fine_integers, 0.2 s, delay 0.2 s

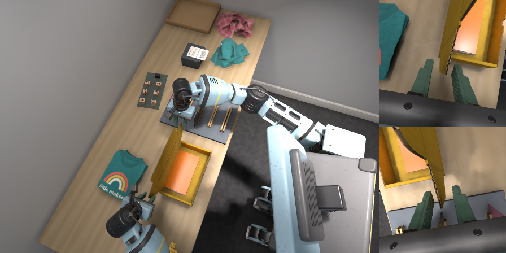R 667 -172 184, -1 33 -94, 100 0 -1, 30. L 669 166 183, -2 -50 -87, -100 0 2, 30. Base. Camera 431 178 1126, 19 -35 -92, -93 -36 -5
66723,-17209,18398,-20325,-20359,-3335,3033,66889,16626,18287,19220,-19228,4954,3010,0,0,0

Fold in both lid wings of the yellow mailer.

66648,-16928,17546,-20333,-20356,-3360,3033,66834,16198,17461,19232,-19220,4977,3010,8,-6,0
